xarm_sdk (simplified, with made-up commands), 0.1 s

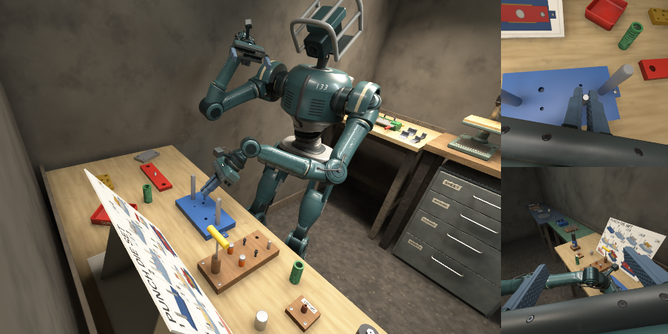R 356 -111 459, 66 72 -21, 75 -65 14, 110. L 609 -59 77, 59 -35 -73, -51 -86 0, 8. Base. Camera 1111 440 594, -72 -48 -50, -60 79 11
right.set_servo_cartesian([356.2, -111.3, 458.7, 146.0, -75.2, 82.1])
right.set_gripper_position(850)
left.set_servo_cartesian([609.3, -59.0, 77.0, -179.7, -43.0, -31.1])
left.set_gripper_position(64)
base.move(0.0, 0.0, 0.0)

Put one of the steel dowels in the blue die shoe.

right.set_servo_cartesian([356.2, -111.1, 458.6, 146.1, -75.2, 82.1])
left.set_servo_cartesian([609.7, -64.0, 66.9, -179.9, -43.2, -31.6])
left.set_gripper_position(3)
